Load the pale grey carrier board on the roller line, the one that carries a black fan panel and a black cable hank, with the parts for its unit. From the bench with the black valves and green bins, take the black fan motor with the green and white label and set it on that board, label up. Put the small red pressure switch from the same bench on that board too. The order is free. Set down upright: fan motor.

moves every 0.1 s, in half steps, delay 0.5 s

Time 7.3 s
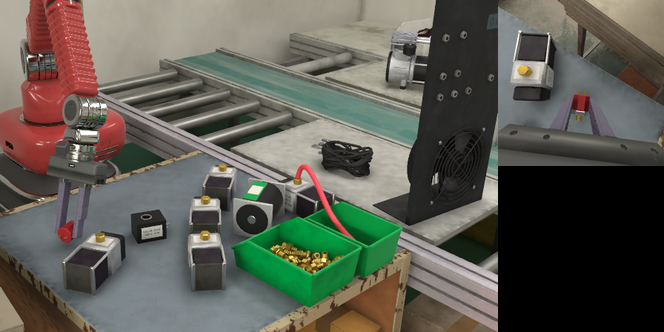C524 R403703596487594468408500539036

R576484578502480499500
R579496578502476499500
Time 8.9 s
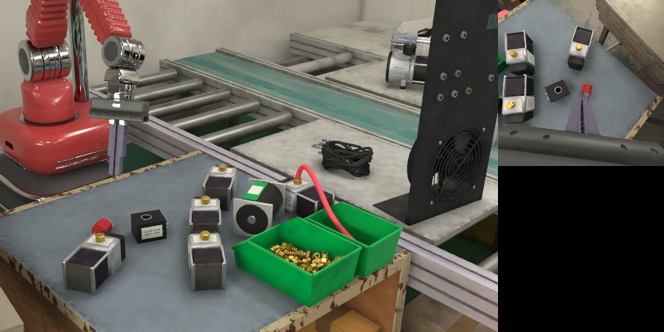C524 R425678619494594467402500520012

hold
R497516499
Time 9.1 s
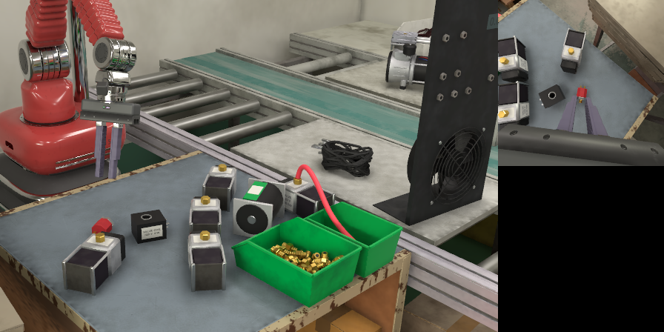C524 R421678616493594468403501523025

R495536496
R495556491
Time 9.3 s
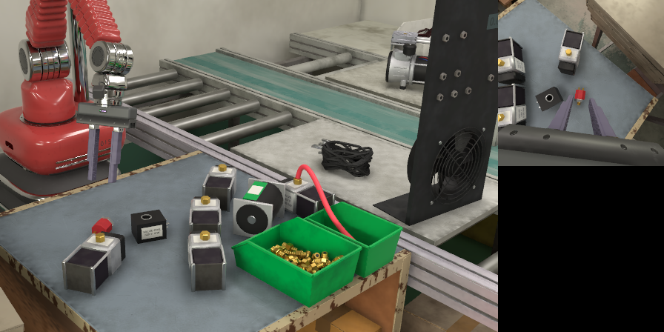C524 R420679615493594468403501523048

R496568488498502501500
R498578488
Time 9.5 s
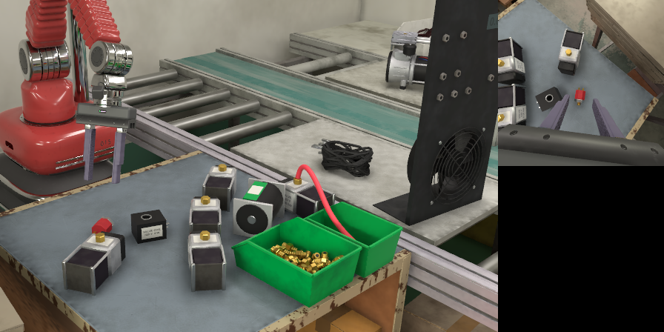C524 R420679615493594468403501523061

R498576488500500500500
R496566488
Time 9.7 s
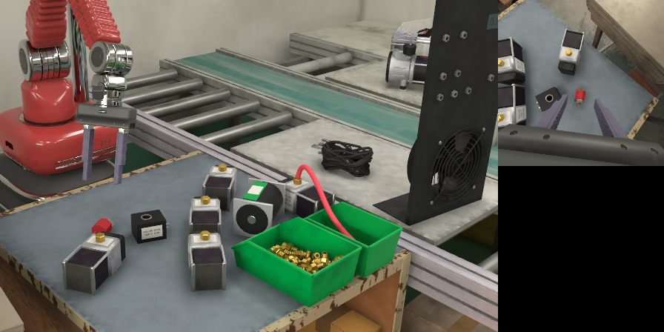C524 R420682615493594468403500523065

R495554491
R496540493
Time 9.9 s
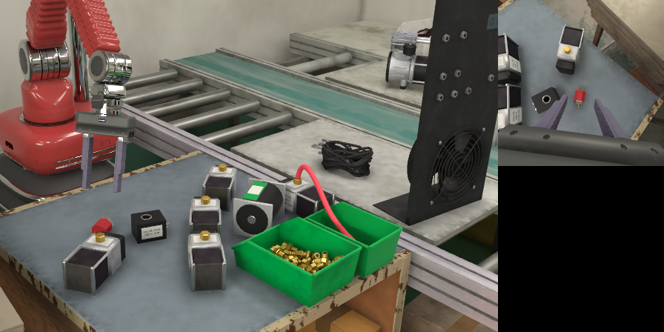C524 R420688614493594468403500523065

R497530495
R498514496
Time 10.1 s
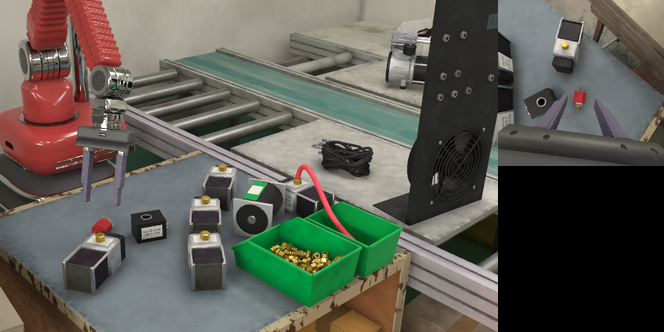C524 R419695613492594467403500523065

hold
R500496500
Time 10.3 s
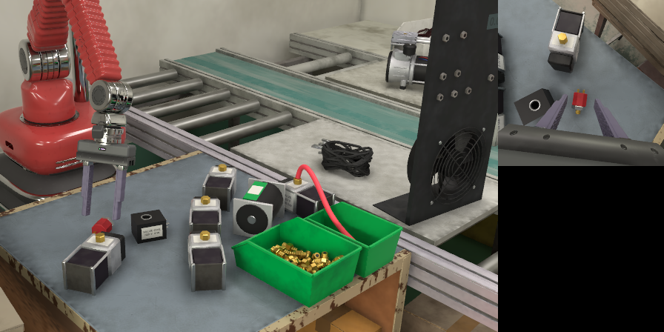C524 R419704611492594468403500523065

hold
R500498500500500500460
